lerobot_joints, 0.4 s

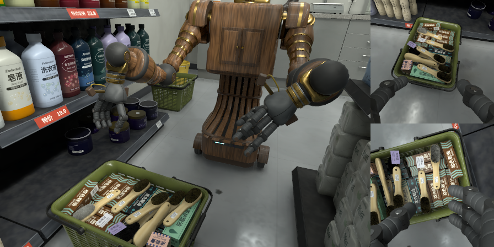R joints 49 9 69 4 -104 100, 727 -328 514, 24 -6 -97, -26 -97 0, 44, tips 0 -31 145, 23 30 146, 0 30 146, -23 30 146. L joints 58 3 53 51 -102 18, 736 96 593, 7 -74 -67, -100 -9 0, 68, tips 0 44 145, 23 -100 131, 0 -42 146, -23 -100 131. Torso joints 304. Camera 1327 135 880, -85 -28 -44, -33 94 3
{"right_j1.pos": 48.6, "right_j2.pos": 8.7, "right_j3.pos": 69.4, "right_j4.pos": 3.6, "right_j5.pos": -104.2, "right_j6.pos": 100.4, "right_grip.pos": 35, "right_thumb_x.pos": 0.0, "right_thumb_y.pos": -31.4, "right_thumb_z.pos": 144.7, "right_index_x.pos": 23.0, "right_index_y.pos": 30.3, "right_index_z.pos": 146.4, "right_middle_x.pos": 0.0, "right_middle_y.pos": 30.3, "right_middle_z.pos": 146.4, "right_ring_x.pos": -23.0, "right_ring_y.pos": 30.3, "right_ring_z.pos": 146.4, "left_j1.pos": 58.1, "left_j2.pos": 3.1, "left_j3.pos": 53.2, "left_j4.pos": 51.2, "left_j5.pos": -101.7, "left_j6.pos": 17.9, "left_grip.pos": 54, "left_thumb_x.pos": 0.0, "left_thumb_y.pos": 44.1, "left_thumb_z.pos": 144.9, "left_index_x.pos": 23.0, "left_index_y.pos": -100.1, "left_index_z.pos": 131.5, "left_middle_x.pos": 0.0, "left_middle_y.pos": -41.8, "left_middle_z.pos": 146.5, "left_ring_x.pos": -23.0, "left_ring_y.pos": -100.1, "left_ring_z.pos": 131.5, "t1.pos": 304.2}

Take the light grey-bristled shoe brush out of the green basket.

{"right_j1.pos": 49.0, "right_j2.pos": 8.8, "right_j3.pos": 69.7, "right_j4.pos": 3.6, "right_j5.pos": -104.8, "right_j6.pos": 100.4, "right_grip.pos": 35, "right_thumb_x.pos": 0.0, "right_thumb_y.pos": -31.8, "right_thumb_z.pos": 144.8, "right_index_x.pos": 23.0, "right_index_y.pos": 30.6, "right_index_z.pos": 146.5, "right_middle_x.pos": 0.0, "right_middle_y.pos": 30.7, "right_middle_z.pos": 146.5, "right_ring_x.pos": -23.0, "right_ring_y.pos": 30.7, "right_ring_z.pos": 146.5, "left_j1.pos": 58.5, "left_j2.pos": 3.1, "left_j3.pos": 53.4, "left_j4.pos": 51.2, "left_j5.pos": -102.2, "left_j6.pos": 18.4, "left_grip.pos": 54, "left_thumb_x.pos": 0.0, "left_thumb_y.pos": 44.0, "left_thumb_z.pos": 145.3, "left_index_x.pos": 23.0, "left_index_y.pos": -103.1, "left_index_z.pos": 128.7, "left_middle_x.pos": 0.0, "left_middle_y.pos": -42.4, "left_middle_z.pos": 146.5, "left_ring_x.pos": -23.0, "left_ring_y.pos": -103.1, "left_ring_z.pos": 128.7, "t1.pos": 264.0}
